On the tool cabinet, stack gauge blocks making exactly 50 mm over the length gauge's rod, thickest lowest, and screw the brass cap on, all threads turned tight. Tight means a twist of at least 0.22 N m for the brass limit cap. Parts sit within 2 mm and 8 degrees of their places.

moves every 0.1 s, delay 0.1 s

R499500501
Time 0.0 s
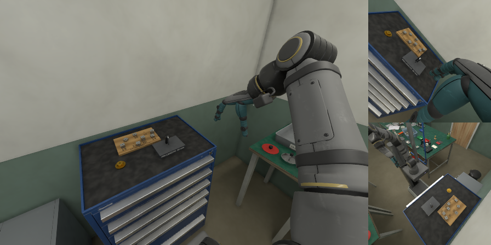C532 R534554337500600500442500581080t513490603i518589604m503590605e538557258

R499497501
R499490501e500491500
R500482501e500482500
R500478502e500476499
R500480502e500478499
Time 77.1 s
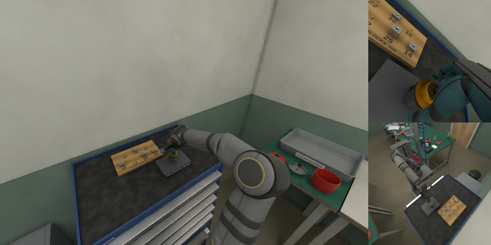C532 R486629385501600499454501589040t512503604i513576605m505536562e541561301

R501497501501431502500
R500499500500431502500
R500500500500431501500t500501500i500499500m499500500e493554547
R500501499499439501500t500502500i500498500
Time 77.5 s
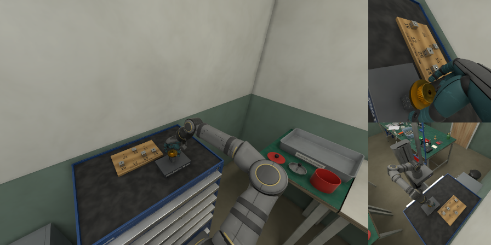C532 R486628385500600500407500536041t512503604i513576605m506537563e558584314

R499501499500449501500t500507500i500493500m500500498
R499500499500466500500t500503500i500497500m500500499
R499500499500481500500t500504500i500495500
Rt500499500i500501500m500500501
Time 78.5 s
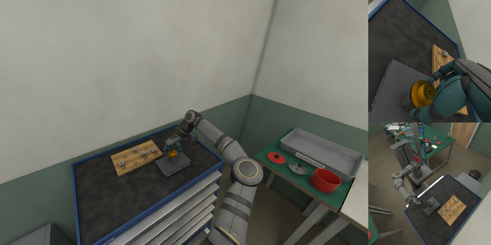C532 R486628385500600500402499481035t512506604i513571605m505537562e551595327

R500500501500501500500t500501500i500495500
R499500501500509500500t500502500i500498500
R499500501500520500500t501508500i501494500m500500498
R500500501500537500500t501514499i501489499m500500497
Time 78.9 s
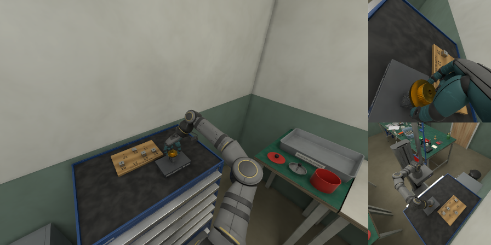C532 R486628385500600500402499483031t512508604i513567605m505537562e551595327

R500500501500550500500t501515498i501488498
R500500500500560500500t501517498i500487498m500500497
R499500500500564500500i501486498
R499500500500566501500m500500497
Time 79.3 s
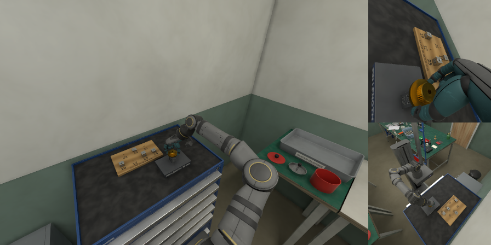C532 R486628385500600500404501528029t512510604i513565605m505537559e557587318

R499500501500566501500t502516498
R500501500500567501500
R500502500500567500500t504516498m500500498
R500501500501567500500
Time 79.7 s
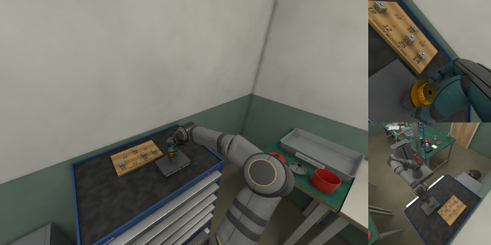C532 R486628385500600499445501583029t511510604i513565606m505537556e546565303

R500498501502567500500
R503497502502568500500m500500498
R505497502502568499500
R506499501501569499500i498485497m500501498
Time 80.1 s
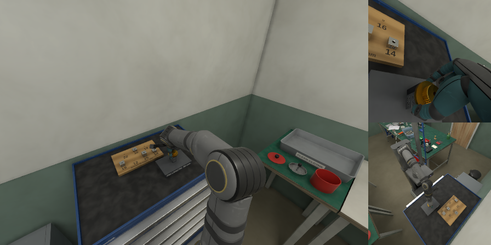C532 R485629385499600499511501599026t513513604i515565606m505537554e524554296

R504498501501568498500e490526552
R503498499501568498500t497514498e491535559
R503498498500566498500
R503498497500558498500
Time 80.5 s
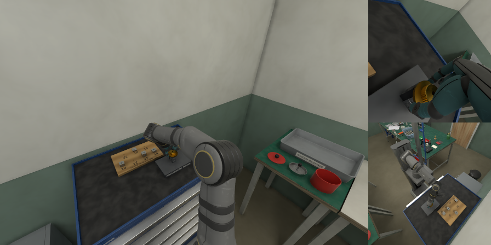C532 R486629386498600500574501567026t517512604i513565606m505538553e520560309

R502498496499546498500
R501498496499529498500
Rt495514498
hold
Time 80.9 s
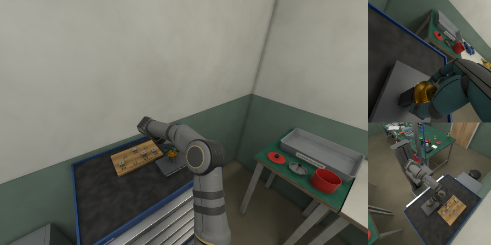C532 R487629386499600502598501519027t517512605i513565605m505538553e515570320

hold
R500498496499501499500
hold
hold
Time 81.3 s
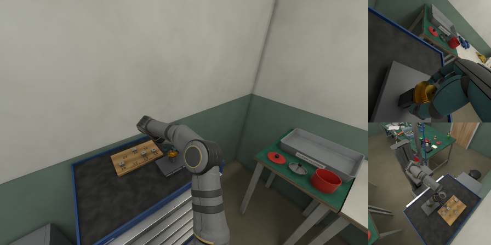C532 R487629386500600502599500514027t516512605i513565605m505538553e514571321

R500499499500500500500
Rt494515497i502485497
hold
hold
R500499499500500500500
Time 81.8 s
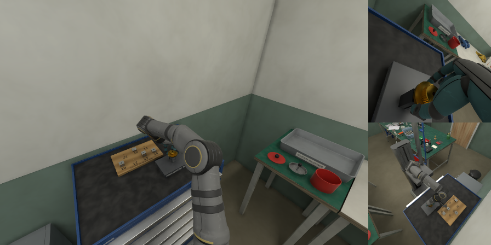C532 R487629386500600503599500514027t514512604i514565605m505538553e514571322

hold
hold
Rt499515498
Rt499514498i501486497
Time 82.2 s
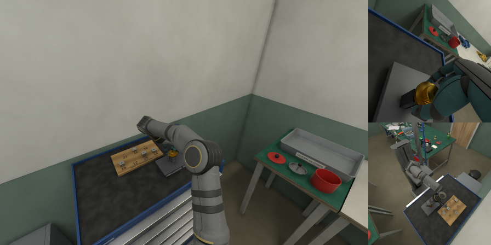C532 R487629387499600503599500513027t512512604i514564605m505538553e514571322

R501498497498498499500t499507499i500493499
R501498495497496499500t500499500i500501500
R501498494497490499500
R500498495498481499500t499499500i500502500
R500499497499467499500t499499500i500502500
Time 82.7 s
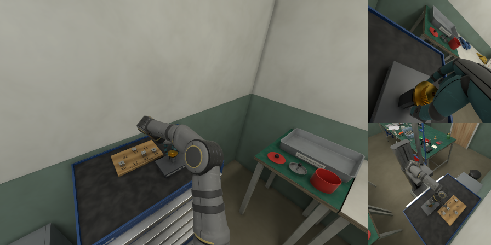C532 R487628386500600502599500517030t513509604i514566605m505538553e515570321

R500499499499451499500t499498500i500503500
R500499500499439499500t499493500i500509500m500499504
R499499500499432500500i499508500m500500505e528471453
R499500500500429500500t500496500i499505500m500500505
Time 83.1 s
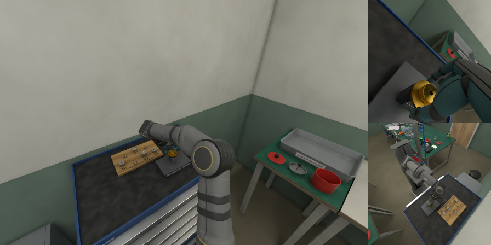C532 R487628386500600501582500557036t513506604i514571606m505538553e521564314

R499500499500428500500t501500500m500500505
R499501499500428500500m500499504
R499500500500428500500t500501500m500499504e560516491
R499498501501429501500
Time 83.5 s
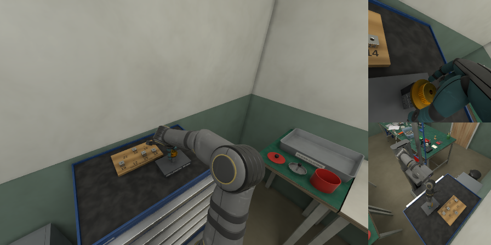C532 R486629385500600499521501598041t513503604i513576606m505537560e530558301

R499496502502429502500
R500495502502429502500
R501497502501428502500
R501499501500428502500
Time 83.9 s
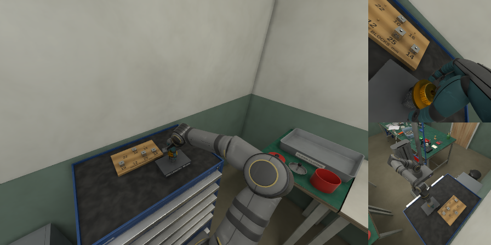C532 R486628385501600500448501585040t512503604i513576606m505536562e552570306

R501501501499428502500e504561546
R500502500499427501500e482541544
R499501499499427501500e464524543
R498501499500434501500t500501500
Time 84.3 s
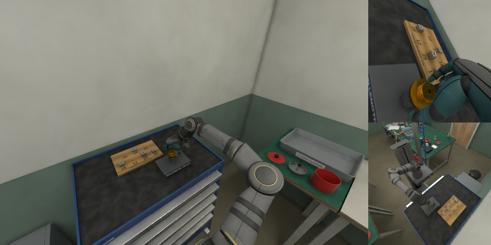C532 R486628385501600500403501526040t512503604i513576606m505536562e558591319

R498500499499446501500t500505500i500496500m500500499e457508531
R499500499499463501500t500502500i500498500m500501500
Rt500502500m500501500e479497510
Rt500507500i500493500m500500499
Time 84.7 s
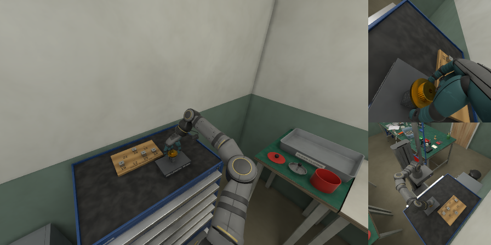C532 R486628385500600500407500464036t513506604i513573606m505537562e546595330

Rt500502500i500498500m500499500
Rt500507500i500493500m500499499
Rt500497500i499503500m500500501
Rt501498500i500500499
